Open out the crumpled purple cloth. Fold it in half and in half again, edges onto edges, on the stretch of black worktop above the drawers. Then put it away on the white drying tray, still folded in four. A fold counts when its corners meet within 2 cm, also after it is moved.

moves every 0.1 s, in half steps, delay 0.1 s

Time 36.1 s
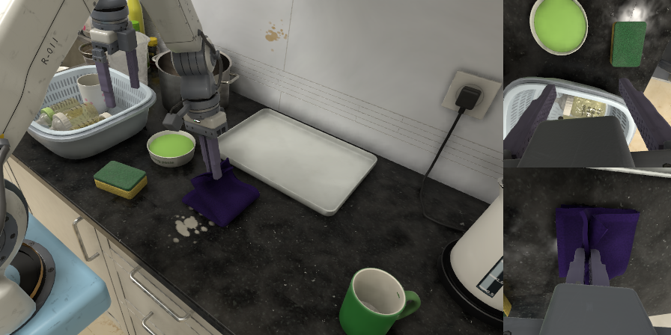C539 R487629395517598486577478440006e460510362 L438598422500600500471500404080e395489383

R486522512497500494515
R487510510
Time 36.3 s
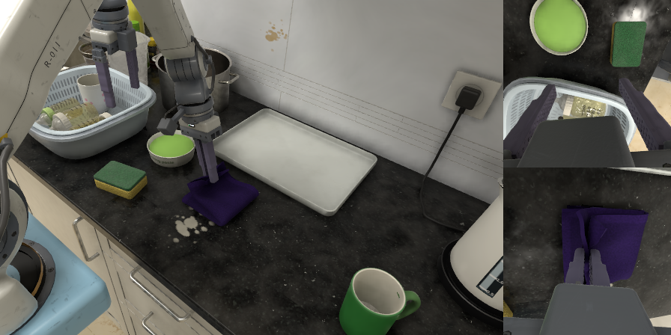C539 R486632396520597485576475440005e459513364 L438598422500600500471500404080e395489383

R489502508498500500528
R491498507
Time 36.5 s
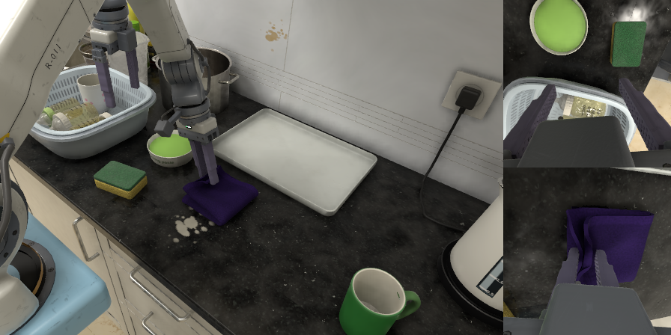C539 R485633397520597484576474440034e458513364 L438598422500600500471500404080e395489383

R493492505500498500503
R494474503503488504500
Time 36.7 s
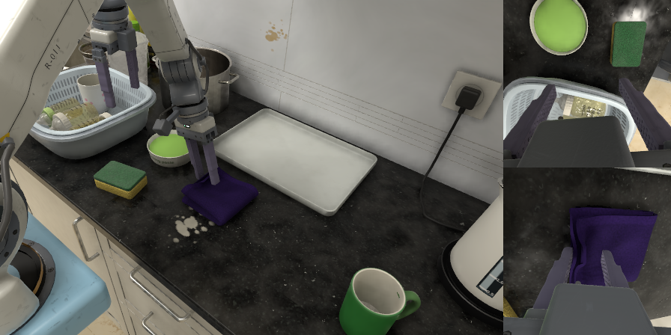C539 R484633398520597484576474440039e458513365 L438598422500600500471500404080e395489383

R494456503505474507508
R499452506508458511500
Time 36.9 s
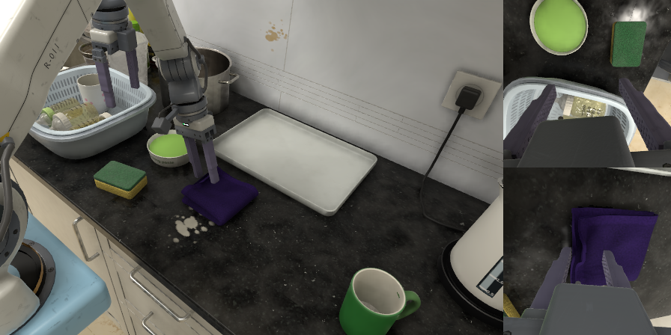C539 R484631398520597485578475443047e457511363 L438598422500600500471500404080e395489383

R503460508509444517511
R512470512509434521500
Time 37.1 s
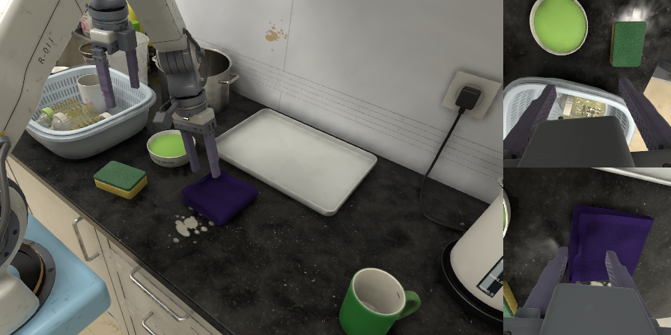C539 R483626399518598490585479452058e458507360 L438598422500600500471500404080e395489383

R519478519508428523511
R526482526506430523500
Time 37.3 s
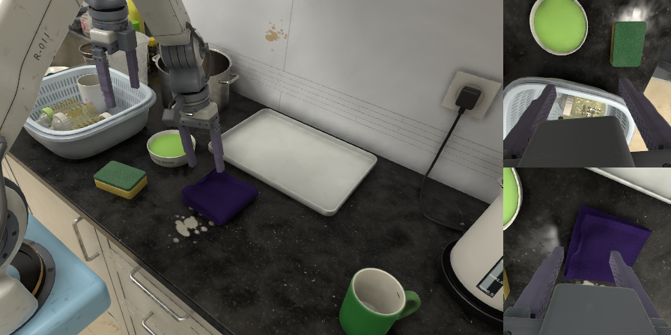C539 R484624400513599495594486469069e460505357 L438598422500600500471500404080e395489383

R529486530503434522511
R524490527501446518500
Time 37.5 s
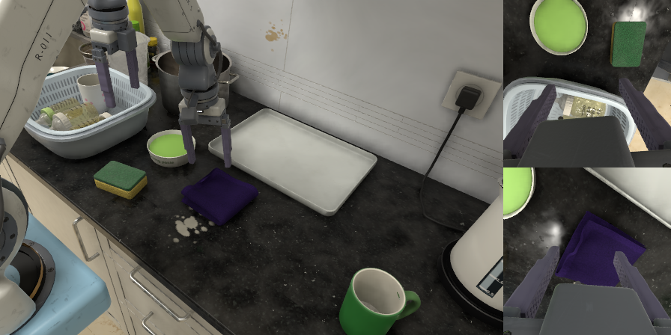C539 R487623402507600499599493488080e463506356 L438598422500600500471500404080e395489383

R519494519500460512500
R510496513501476506500
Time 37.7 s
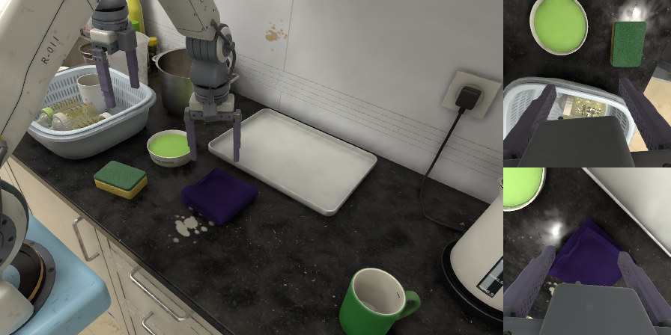C539 R489622404502600500600498504080e465507357 L438598422500600500471500404080e395489383

R505498505
R502500502500496502500
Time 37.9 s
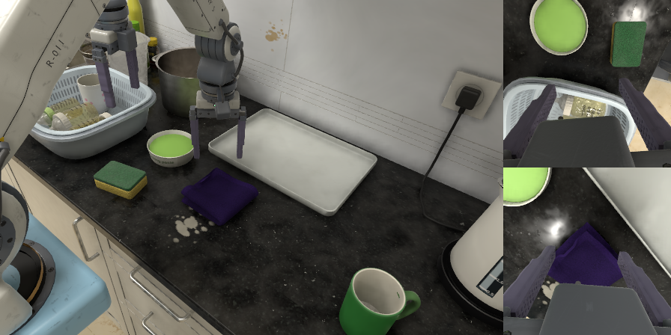C539 R490621405500600500599500511080e466508357 L438598422500600500471500404080e395489383

hold
hold
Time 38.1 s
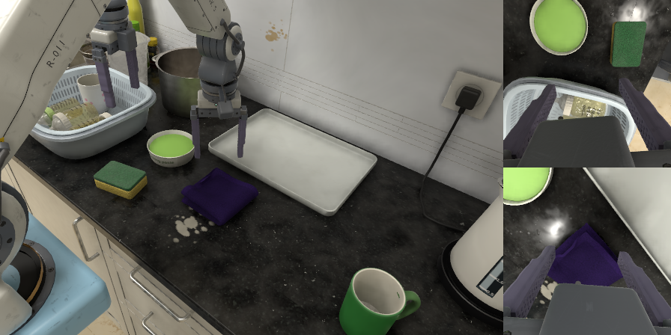C539 R490621405500600500599500512080e466508357 L438598422500600500471500404080e395489383

hold
R500522498
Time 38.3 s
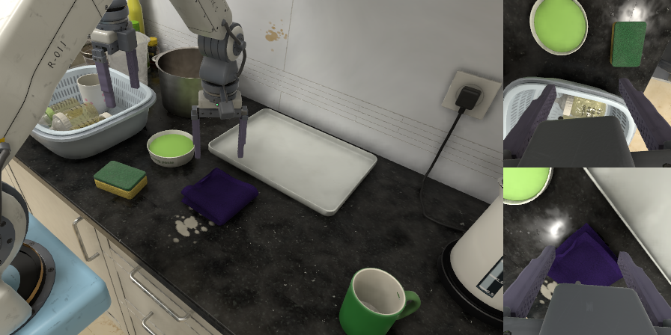C539 R490622405500600500599500512080e466508357 L438598422500600500471500404080e395489383

R500544498
R500568498
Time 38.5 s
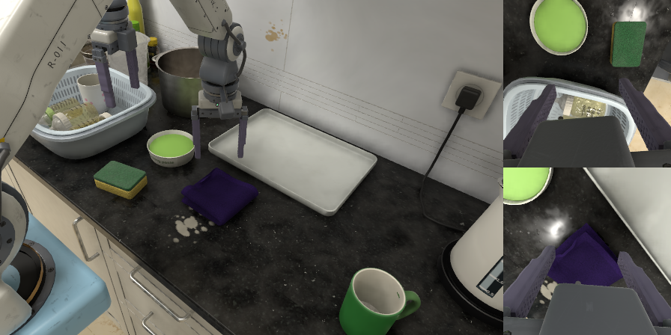C539 R490623405500600500599500511080e467509358 L438598422500600500471500404080e395489383

R502578500
R502570500
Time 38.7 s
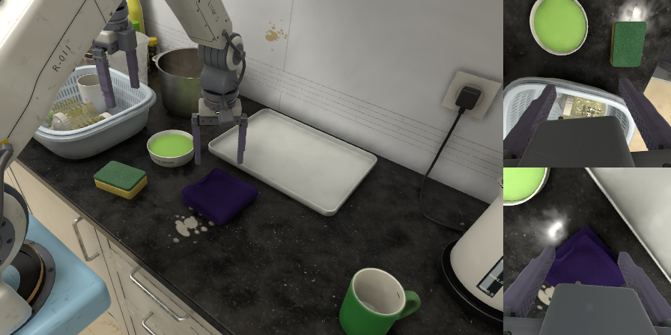C539 R490629405500600500599500511080e468513360 L438598422500600500471500404080e395489383

R500558500
R500538500
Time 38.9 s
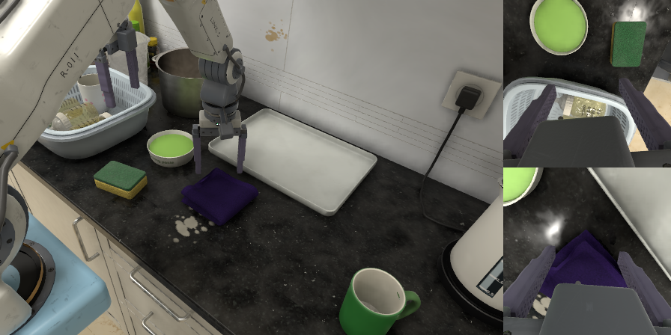C539 R490635405499600500599501511080e469516362 L438598422500600500471500404080e395489383

R500528500
R500516502
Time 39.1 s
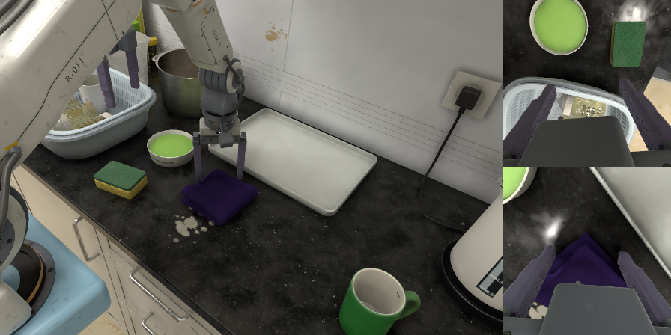C539 R490638405500600500599500511080e470518363 L438598422500600500471500404080e395489383

R500510500
hold
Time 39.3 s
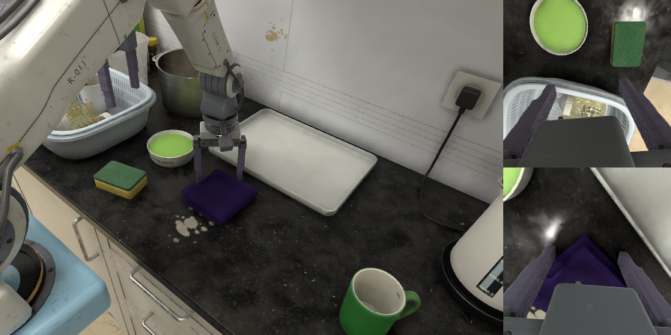C539 R490640405500600500599500511080e470519364 L438598422500600500471500404080e395489383

R500502500500500500490
R500500498500500500490
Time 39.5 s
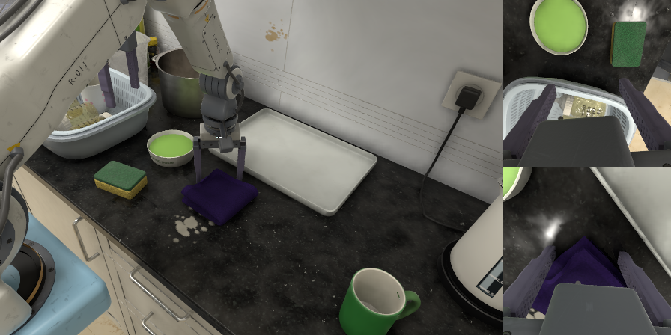C539 R490640405500600500599500511080e470519364 L438598422500600500471500404080e395489383

R500500498500500500490
R499498496500500500490
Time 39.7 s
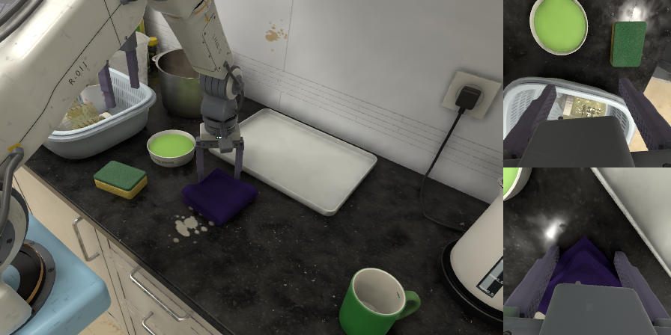C539 R490640405500600500599500511068e470519364 L438598422500600500471500404080e395489383

R501500496500500500490
R501500494500500500490
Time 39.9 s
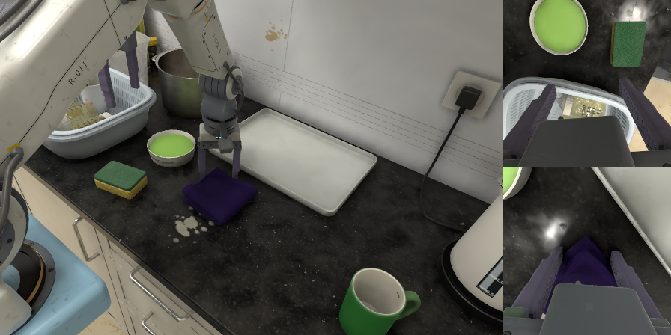C539 R490640405500600500599500511058e470519364 L438598422500600500471500404080e395489383

R501500494500500500490
R499500496500500500490
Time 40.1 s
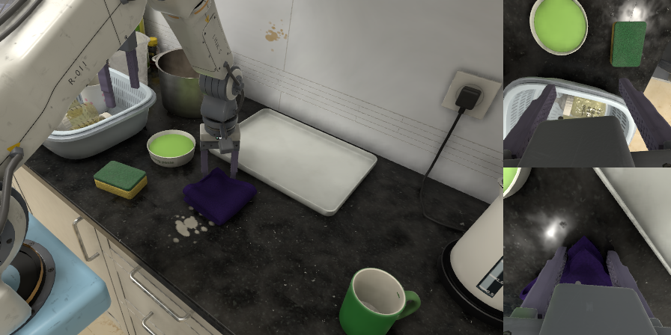C539 R490640404500600500599500511048e470519363 L438598422500600500471500404080e395489383

R499498496500500500490
R499496496500500500490
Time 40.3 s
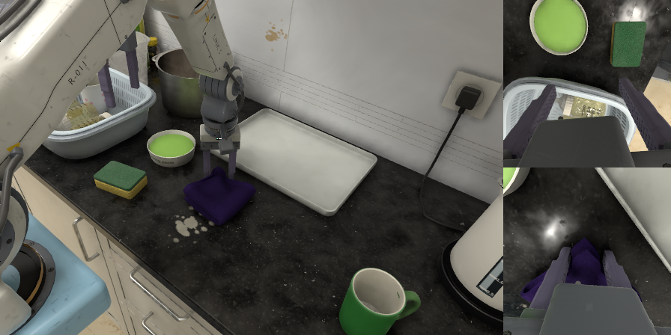C539 R490640404500600500599500511039e470519363 L438598422500600500471500404080e395489383

R501490496500500500490
R502476498500500500490
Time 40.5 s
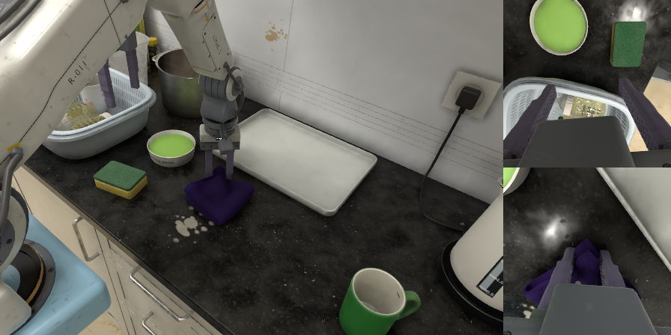C539 R490640404500600500599500511029e470518363 L438598422500600500471500404080e395489383

R500462498500500500490
R500444500500500498490
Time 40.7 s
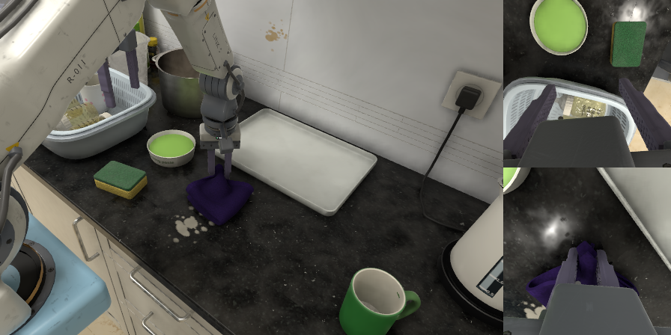C539 R490638403500600500599500511019e470516362 L438598422500600500471500404080e395489383

R498436500500500500490
R500438502500500500493
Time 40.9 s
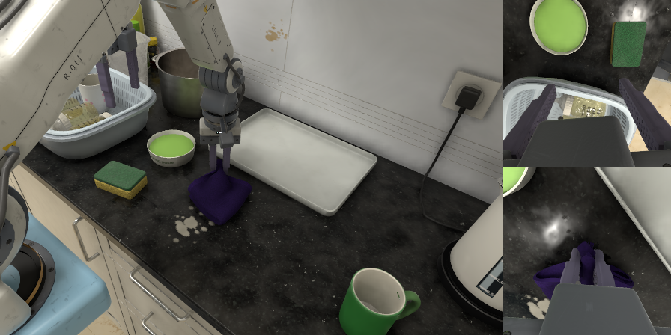C539 R490633403500600500599500511013e468513360 L438598422500600500471500404080e395489383

R498450500500500500493
R500470500500500500494
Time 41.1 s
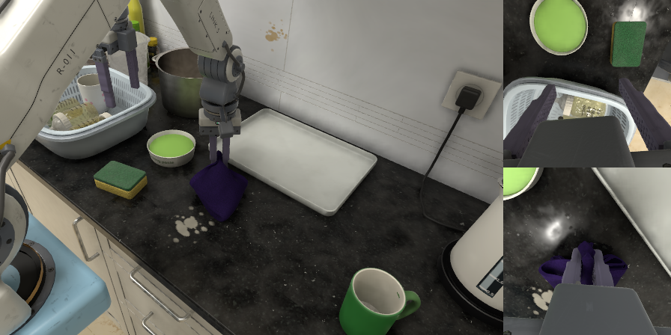C539 R490628403500600500599500511012e468510358 L438598422500600500471500404080e395489383

R500484500500500500494
R500496500498500500494
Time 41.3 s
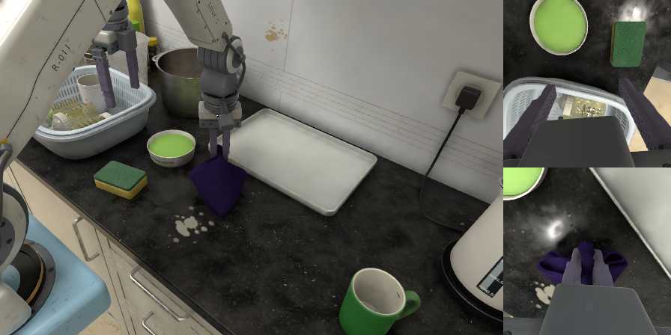C539 R490626403500600500599500512011e467509357 L438598422500600500471500404080e395489383

hold
hold
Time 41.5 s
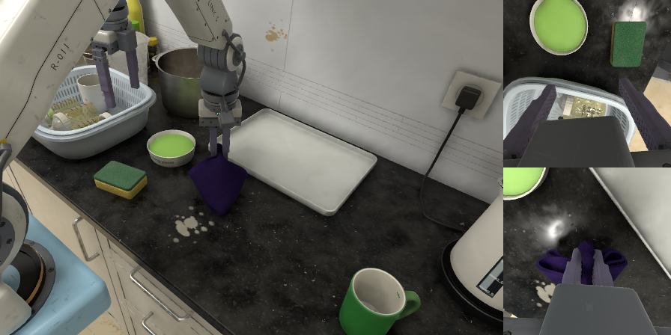C539 R490625403500600500599500512011e467509358 L438598422500600500471500404080e395489383

hold
R503488506504500499500
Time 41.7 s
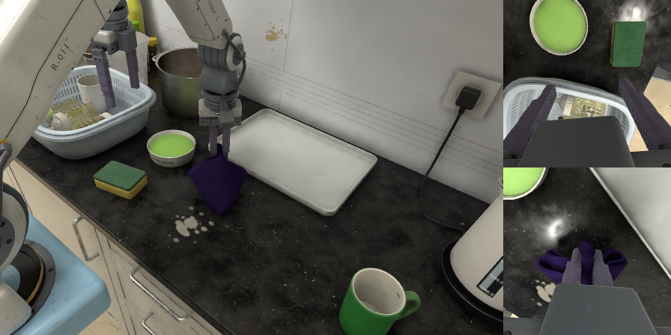C539 R490625403500600499599500512011e467509358 L438598422500600500471500404080e395489383

R508474513506500501500
R516458524510500500500
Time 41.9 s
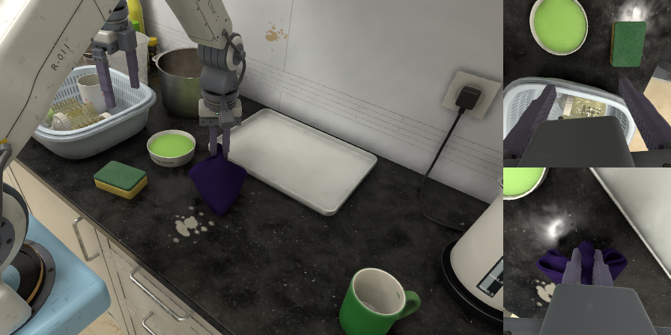C539 R490625404500600500599500512011e467508357 L438598422500600500471500404080e395489383

R523452533512498502500
R529458542514498502500
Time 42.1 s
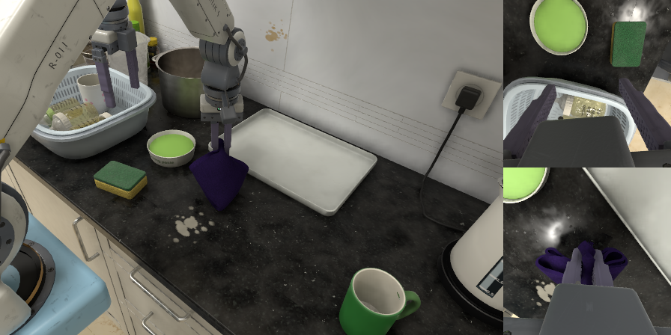C539 R492621406500600503599500512011e467507356 L438598422500600500471500404080e395489383

R534468551519498503500
R543480566523500503500
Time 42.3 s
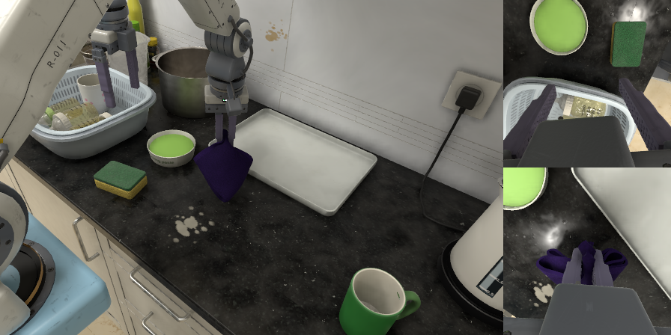C539 R494617409499600507599500513011e468507355 L438598422500600500471500404080e395489383

R551488581529500504500
R561494590533500503500
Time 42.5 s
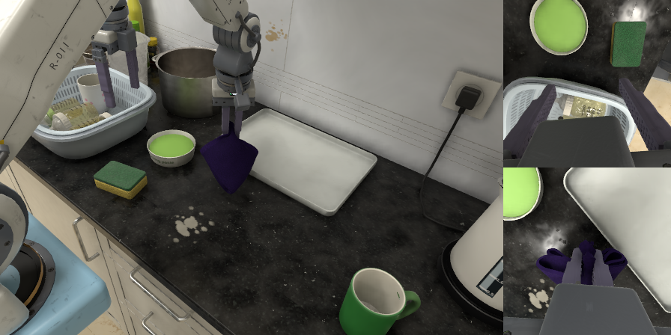C539 R497616415498599514599500513011e471509356 L438598422500600500471500404080e395489383

R567498593535498503500
R576508587535498503500
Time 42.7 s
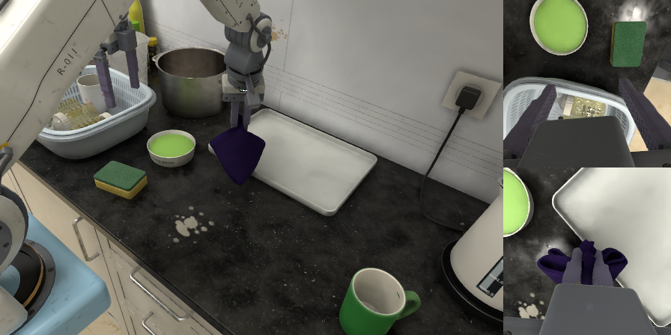C539 R502615423497597523599500513011e474513357 L438598422500600500471500404080e395489383

R585518580533498503500
R587532567527500504500
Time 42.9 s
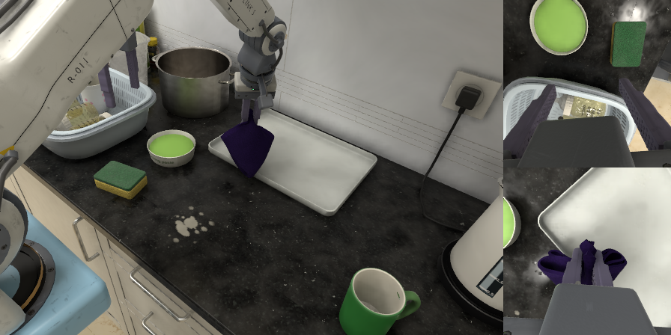C539 R509616430495595532599500514011e478518358 L438598422500600500471500404080e395489383

R582542556521500503500
R558552546
